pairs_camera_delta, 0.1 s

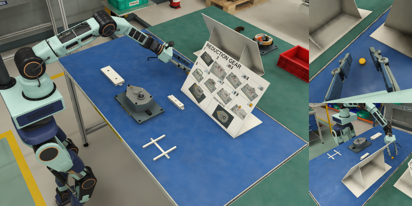R 187 -215 1727, 83 44 34, -5 67 -74, 53. Base. Camera 1057, -1 -74 -67

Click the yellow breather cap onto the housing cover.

position x=+0 y=+9 z=+10 rotation rx=-0.2 ry=+0.0 rz=+0.0 grip=-16 | base forward=+0 left=+0 turn_left=+0.0
